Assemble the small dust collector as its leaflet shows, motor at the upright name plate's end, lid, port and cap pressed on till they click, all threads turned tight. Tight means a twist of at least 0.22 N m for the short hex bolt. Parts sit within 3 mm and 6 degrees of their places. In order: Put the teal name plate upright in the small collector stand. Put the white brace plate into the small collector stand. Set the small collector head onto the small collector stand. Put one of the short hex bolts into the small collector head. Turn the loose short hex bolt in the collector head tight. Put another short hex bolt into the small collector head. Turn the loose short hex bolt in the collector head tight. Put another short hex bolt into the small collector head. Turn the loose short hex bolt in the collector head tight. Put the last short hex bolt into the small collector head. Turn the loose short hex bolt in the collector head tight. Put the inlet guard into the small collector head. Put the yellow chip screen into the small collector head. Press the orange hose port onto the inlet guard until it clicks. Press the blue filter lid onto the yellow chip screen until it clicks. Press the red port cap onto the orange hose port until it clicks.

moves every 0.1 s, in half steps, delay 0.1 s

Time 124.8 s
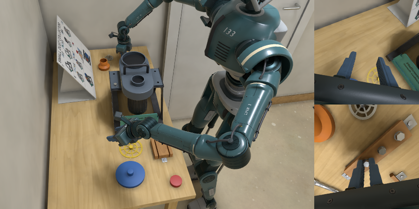C546 R465765592499600500529500596012e521659600 L472727425440569539554499584045e565663365

R499474498
R497460495
R491442487
R486428480
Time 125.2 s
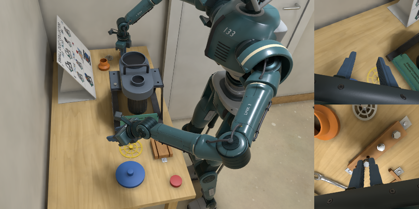C546 R465758592499600500529500596012e523656602 L472727425440569539554499584045e565663365

R482418467
R477414457
R479418449
R482424442
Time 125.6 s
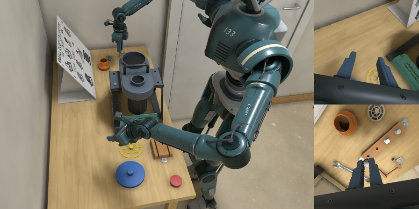C546 R461740584499600500529500596012e524649604 L472727425440569539554499584045e565663365

R485426430e482472488
R487432421e478472479
R490442416e473476475
R494450411
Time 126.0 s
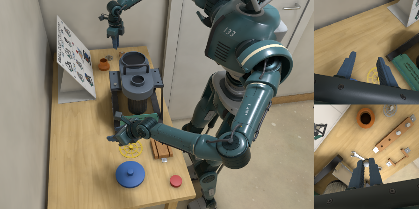C546 R457724568499600500529500596012e521643602 L472728425440569539554499584045e565663365

R498456406
R500464402
R502470401
R506476401
